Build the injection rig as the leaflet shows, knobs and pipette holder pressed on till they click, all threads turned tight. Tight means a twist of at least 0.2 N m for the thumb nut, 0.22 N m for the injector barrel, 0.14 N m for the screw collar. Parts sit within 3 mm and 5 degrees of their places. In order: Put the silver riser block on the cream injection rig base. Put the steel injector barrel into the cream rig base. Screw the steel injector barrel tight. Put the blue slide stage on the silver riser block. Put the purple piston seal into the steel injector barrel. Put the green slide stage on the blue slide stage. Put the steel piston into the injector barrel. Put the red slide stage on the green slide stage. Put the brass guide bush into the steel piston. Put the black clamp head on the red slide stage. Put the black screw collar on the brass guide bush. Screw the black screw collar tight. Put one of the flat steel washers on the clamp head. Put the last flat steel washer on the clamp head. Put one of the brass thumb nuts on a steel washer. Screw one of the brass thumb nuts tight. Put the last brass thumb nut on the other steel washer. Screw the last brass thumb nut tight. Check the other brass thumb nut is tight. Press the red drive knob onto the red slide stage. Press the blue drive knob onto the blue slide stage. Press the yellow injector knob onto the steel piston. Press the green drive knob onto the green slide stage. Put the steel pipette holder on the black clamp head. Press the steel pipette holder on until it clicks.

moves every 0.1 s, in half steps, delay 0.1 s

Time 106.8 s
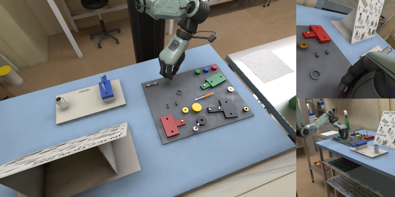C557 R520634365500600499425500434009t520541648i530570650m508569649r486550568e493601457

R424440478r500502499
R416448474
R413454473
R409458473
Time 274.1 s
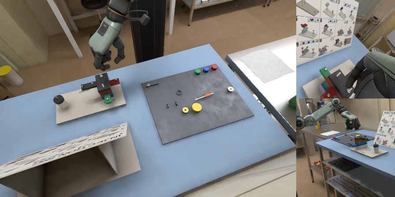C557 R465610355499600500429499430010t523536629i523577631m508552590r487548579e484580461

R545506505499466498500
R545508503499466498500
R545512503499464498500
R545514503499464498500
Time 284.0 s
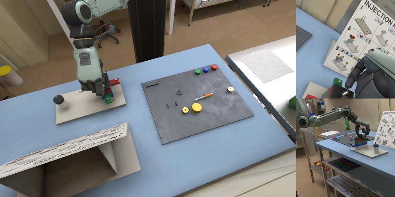C557 R451624338500600500510500401010t522536628i523578630m508553585r487549576e475577448

R500498504i500497500r500499503
Rm500500502
Ri500498500
Rt499497501
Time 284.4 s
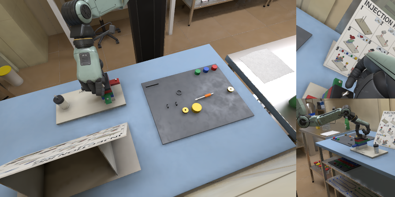C557 R452624339500600500510500401009t523535628i524575631m508552589r487548579e475577448

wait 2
R497480503
R497462503
R498448501t499499501
R500448500t500503500
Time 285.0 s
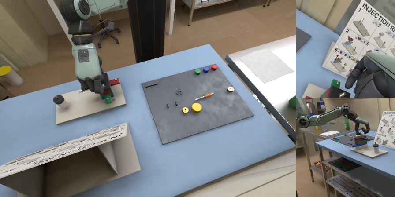C557 R451618339500600500510500401012t522533629i524575631m508552589r487548579e475577447

R502468499t500505500
hold
R499500498
hold
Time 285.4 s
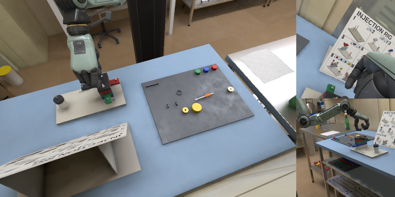C557 R451613339500600500510500401007t522537629i524575631m508552589r487548579e475576446

hold
Rt500496505i500504506m500500505
Rt500483516i499519517m498506527
Rt501467520i500536519m498533551
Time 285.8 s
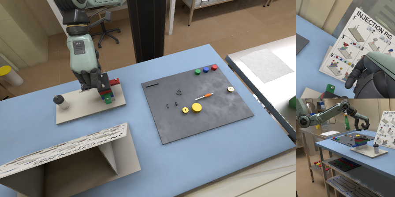C557 R451613339500600500510500401016t522532636i523582639m507552598r487548579e474576446

Rt499459513i506539511m500560551
Rt498469503i506527501m503560531
Rt497483498i505510499m501541509
Rt498492498i503505499m501520501
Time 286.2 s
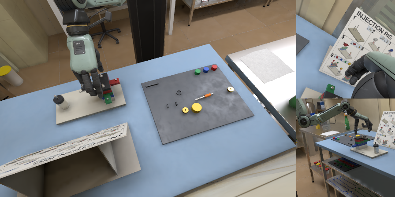C557 R451613339500600500510500401109t520491648i529623650m508616650r487548579e474576446

hold
hold
R520490496500496500500t500506502i500497501m500499500
R543484493500494500500t500510502i500493501m500495500
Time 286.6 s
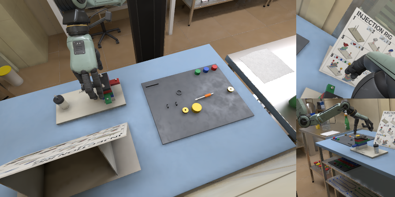C557 R453612339500600500512500401115t519488648i531625649m508625650r487548579e475576446

R566486488500490500500t500513501i500490501m500491500
R585494486502488499500t500511500i500490500m500490500
R594500482500486500500t500509499i500491499m500489499
R600506480499486498500t500509500i500491500m500489500
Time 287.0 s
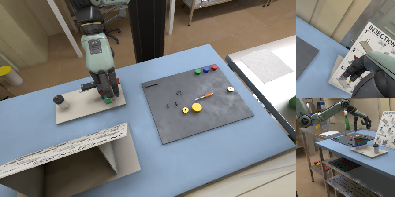C557 R471610335499600500520500402090t519503649i530611650m508613650r487548579e478576445

R601510482499486498500t500510500i500490500m500489500
R601512482499486498500t500510500i500490500m500489500
R601514482499486498500t500510500i500490500m500489500
R601514482499486498500t500509500i500490500m500489500
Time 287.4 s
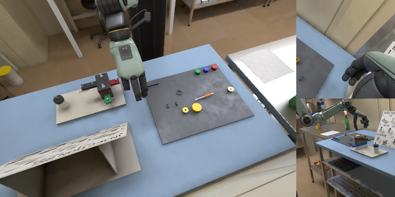C557 R493613331500600500531500405064t519515649i530599650m508599650r487548579e483576442

R601518482499486498500t500509500i500489500m500489500
R599522483499486498500t500509500i500489500m500489500
R597526483499486498500t500509500i500494500m500494500
R594530482499486498500t500502500i500495500m500495500
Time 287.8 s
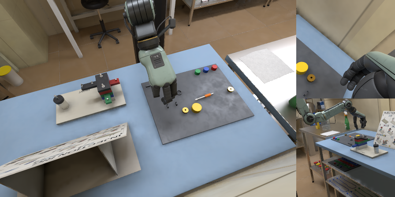C557 R516618327500600500541501409040t519526649i530586650m508586650r487548579e488574437

R588534483499486498500t500503500i500496500m500496500
R579538487499486498500m500498500
R556542490497490499500t501508499i500495499m500497499r500501498
R534542494497492499500t500502500i501500500m500499500r500501500
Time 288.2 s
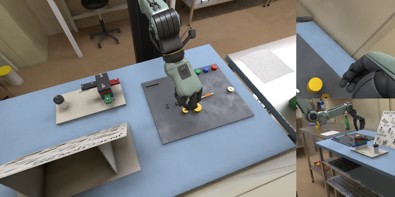C557 R533626324499600500550501413033t519530649i530581650m508583650r487548579e494572431

R516526498i500501500r500500501
hold
hold
hold
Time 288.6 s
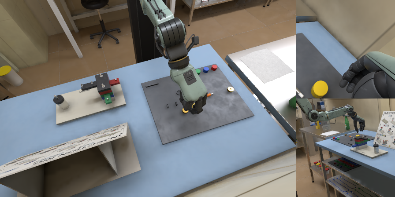C557 R535629324500600500551500414032t519531649i530582650m508582650r487548580e494571431

hold
hold
R498526501
R498550501
R498556501
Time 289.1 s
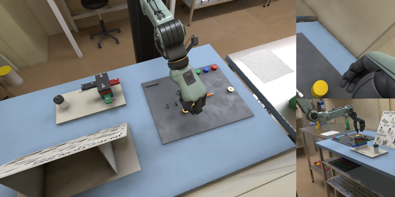C557 R535633324500600500551500414032t519531649i530582650m508582650r487548580e494571430

R499548498500500500500
R500540500
R500528500
R500514500
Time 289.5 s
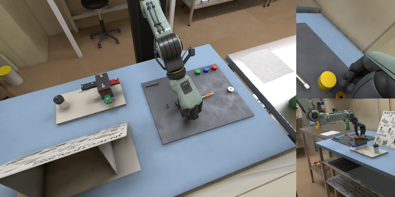C557 R535644324500600500551500414032t519531649i530582650m508582650r487548580e495571429

R500504500
hold
hold
Rt500499500
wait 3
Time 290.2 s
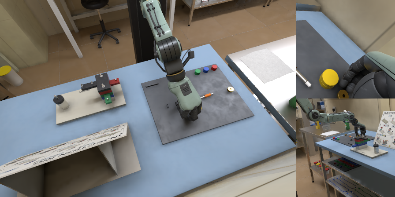C557 R535645323500600500551500414032t519531649i530582650m508582650r487548580e495570429

Rt500503500i500496500m500497500
Rt500505500i500494500m500495500
Rm500495500
R500502500t500506500i500494500m500495500
Rt500505500i500494500m500495500
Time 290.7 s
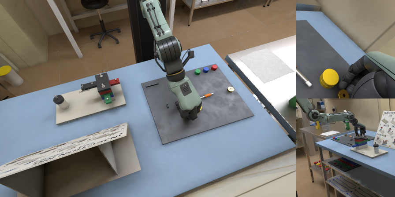C557 R535645324500600500551500414023t519534649i530576650m508576650r487548580e495571429

Rt500506500i500494500m500495500
Rt500507500i500494500m500495500
Rt501506498i500498499m500499499
Rt501510497i499497498m500498498r500500498
